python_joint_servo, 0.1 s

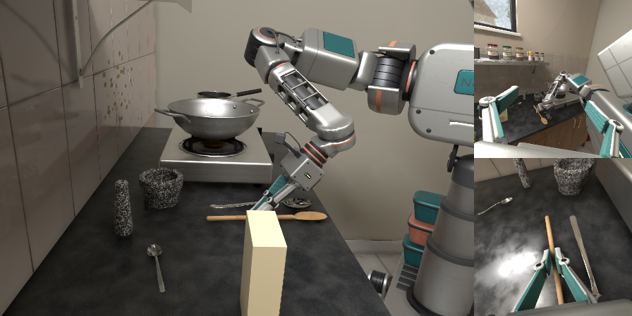R joints 112 56 -136 131 -164 103 100, 489 -437 22, 40 -48 -78, -77 -64 0, 10. L joints 62 26 -1 135 -102 91 -18, 329 90 503, 9 -99 -7, -99 -8 -12, 144. Torso joints 323. Camera 1189 -79 429, -81 -49 -33, -54 84 6
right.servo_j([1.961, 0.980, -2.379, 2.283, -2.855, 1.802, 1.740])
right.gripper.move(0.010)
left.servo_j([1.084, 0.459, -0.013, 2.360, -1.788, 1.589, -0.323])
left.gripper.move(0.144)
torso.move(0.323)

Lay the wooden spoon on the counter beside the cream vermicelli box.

right.servo_j([1.973, 0.987, -2.380, 2.290, -2.853, 1.801, 1.728])
right.gripper.move(0.000)
